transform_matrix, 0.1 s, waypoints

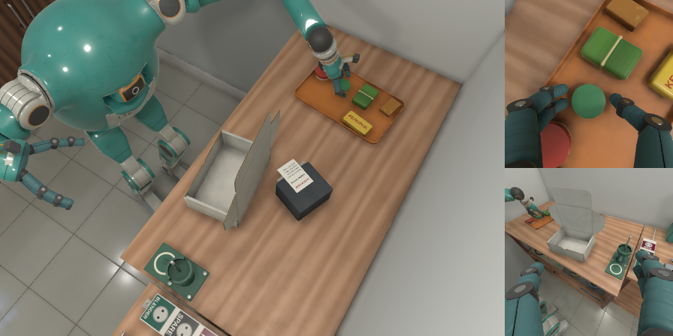R 362 -278 1126, 62 57 -53, 68 -74 0, 126, tips 0 -75 146, 12 74 147, -12 74 147. L 572 523 835, 33 32 -89, 56 -82 -9, 59, tips 0 39 146, 12 -38 147, -12 -38 147. Base. Camera 908 -279 1904, -30 31 -90, 74 67 -1
right matrix: 0.396 0.677 0.621 0.362 0.359 -0.736 0.574 -0.278 0.845 -0.005 -0.535 1.126; gripper: 0.126; thumb: 0.000 -0.075 0.146; index: 0.012 0.074 0.147; middle: -0.012 0.074 0.147
left matrix: 0.758 0.565 0.326 0.572 0.473 -0.821 0.320 0.523 0.449 -0.089 -0.889 0.835; gripper: 0.059; thumb: 0.000 0.039 0.146; index: 0.012 -0.038 0.147; middle: -0.012 -0.038 0.147
base: 0.000 0.000 0.000

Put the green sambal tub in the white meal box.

right matrix: 0.402 0.677 0.616 0.362 0.359 -0.736 0.574 -0.278 0.842 -0.010 -0.539 1.126
left matrix: 0.756 0.572 0.318 0.572 0.484 -0.816 0.315 0.522 0.440 -0.084 -0.894 0.835; gripper: 0.057; thumb: 0.000 0.034 0.146; index: 0.012 -0.033 0.147; middle: -0.012 -0.034 0.147
